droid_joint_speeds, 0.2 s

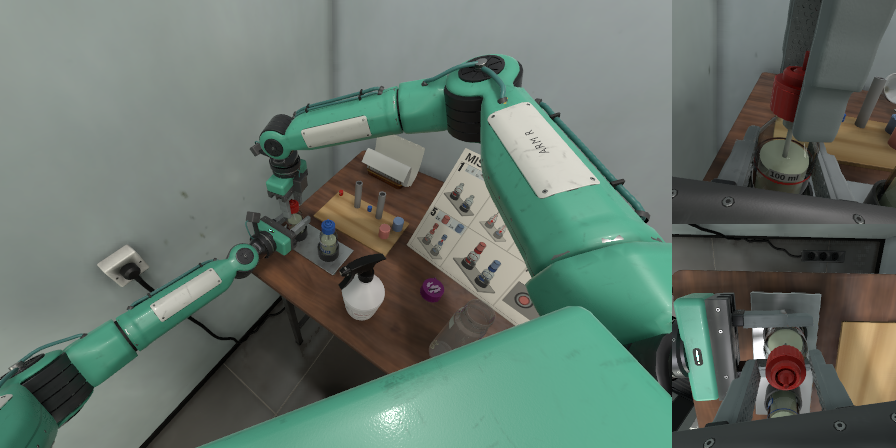R joints 95 19 -114 80 99 -70 11, 658 -79 129, 0 0 -100, 73 -68 0, 47. L joints 45 21 -75 81 110 5 119, 671 -93 71, 58 -80 -13, -81 -59 0, 45. Torso joints 630. Base. Head -18 49. Camera 130 -24 667, 62 -20 -76, -31 -95 0

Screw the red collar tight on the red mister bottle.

[-0.07, 0.01, 0.09, -0.01, -0.10, -0.06, -1.95, 0.58, -0.08, -0.02, 0.10, -0.03, -0.09, -0.06, 0.00, 0.68, 0.011, 0.000, 0.000, 0.00, 0.00, 0.00]
